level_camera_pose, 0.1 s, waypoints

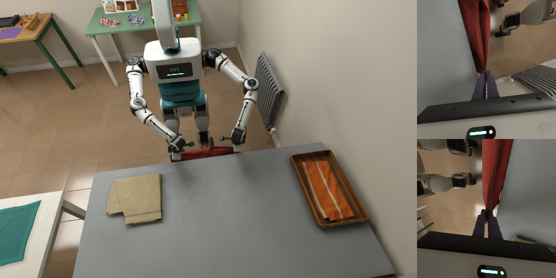R -268 1097 653, -29 92 27, 9 30 -95, 9. L 131 1096 702, 6 95 32, -9 -31 95, 5. Base. Camera 1143, -3 82 58, 100 4 0
R433774413471592527509530405009 L533774426506595532491469595005 B500500500

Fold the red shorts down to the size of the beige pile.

R433774413470592526509529405004 L533774426507595531491469595007 B500500499
